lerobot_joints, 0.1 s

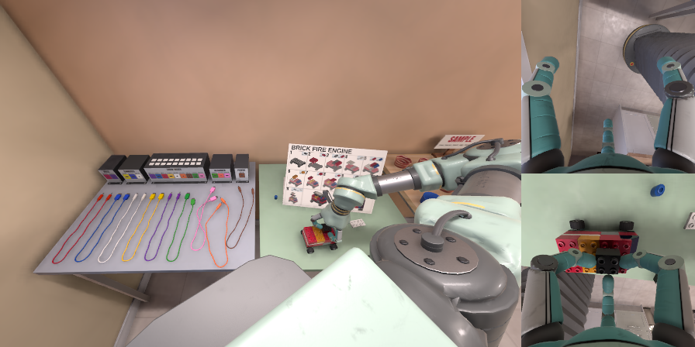R joints 63 90 -106 130 -140 68 -8, 233 -425 95, 1 1 -100, -78 -62 -1, 32, tips 0 -27 132, 21 13 133, -18 11 132. L joints 128 86 -94 130 -127 150 -88, 270 408 429, 0 0 -100, 25 -97 0, 142, tips 0 82 147, 71 -41 147, -71 -41 147. Torso joints 466. Base. Head -31 45. Camera 93 -42 724, 60 -36 -71, -51 -86 0
{"right_j1.pos": 62.8, "right_j2.pos": 90.3, "right_j3.pos": -106.2, "right_j4.pos": 130.4, "right_j5.pos": -140.3, "right_j6.pos": 67.8, "right_j7.pos": -7.7, "right_grip.pos": 23, "right_thumb_x.pos": 0.0, "right_thumb_y.pos": -26.5, "right_thumb_z.pos": 132.4, "right_index_x.pos": 21.1, "right_index_y.pos": 13.1, "right_index_z.pos": 132.6, "right_middle_x.pos": -18.4, "right_middle_y.pos": 10.7, "right_middle_z.pos": 131.9, "left_j1.pos": 128.4, "left_j2.pos": 86.2, "left_j3.pos": -94.3, "left_j4.pos": 130.4, "left_j5.pos": -126.8, "left_j6.pos": 150.2, "left_j7.pos": -87.9, "left_grip.pos": 100, "left_thumb_x.pos": 0.0, "left_thumb_y.pos": 82.0, "left_thumb_z.pos": 146.6, "left_index_x.pos": 71.1, "left_index_y.pos": -41.0, "left_index_z.pos": 146.5, "left_middle_x.pos": -71.1, "left_middle_y.pos": -41.0, "left_middle_z.pos": 146.5, "t1.pos": 466.0, "forward.pos": 0.0, "left.pos": 0.0, "turn_left.pos": 0.0, "pan.pos": -30.9, "tilt.pos": 45.1}

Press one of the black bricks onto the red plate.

{"right_j1.pos": 62.1, "right_j2.pos": 91.2, "right_j3.pos": -106.6, "right_j4.pos": 131.8, "right_j5.pos": -142.0, "right_j6.pos": 67.4, "right_j7.pos": -7.9, "right_grip.pos": 21, "right_thumb_x.pos": 0.0, "right_thumb_y.pos": -24.9, "right_thumb_z.pos": 131.6, "right_index_x.pos": 19.5, "right_index_y.pos": 10.6, "right_index_z.pos": 132.1, "right_middle_x.pos": -18.5, "right_middle_y.pos": 10.4, "right_middle_z.pos": 132.2, "left_j1.pos": 128.4, "left_j2.pos": 86.2, "left_j3.pos": -94.3, "left_j4.pos": 130.4, "left_j5.pos": -126.8, "left_j6.pos": 150.2, "left_j7.pos": -87.9, "left_grip.pos": 100, "left_thumb_x.pos": 0.0, "left_thumb_y.pos": 82.0, "left_thumb_z.pos": 146.6, "left_index_x.pos": 71.1, "left_index_y.pos": -41.0, "left_index_z.pos": 146.5, "left_middle_x.pos": -71.1, "left_middle_y.pos": -41.0, "left_middle_z.pos": 146.5, "t1.pos": 466.0, "forward.pos": 0.1, "left.pos": 0.1, "turn_left.pos": 0.0, "pan.pos": -31.0, "tilt.pos": 45.1}
